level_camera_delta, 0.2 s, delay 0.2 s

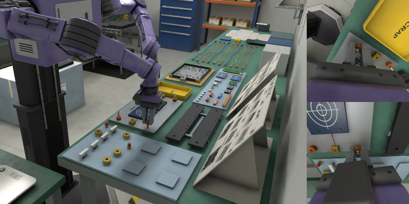R 2 549 962, 0 100 0, 95 0 -31, 18. L 4 555 1284, 1 100 0, 100 -1 -4, 18. Base. Camera 597, 2 44 90, 100 -4 0

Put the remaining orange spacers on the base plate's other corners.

R500509500500470500492 L500513500500500500492 B500500500
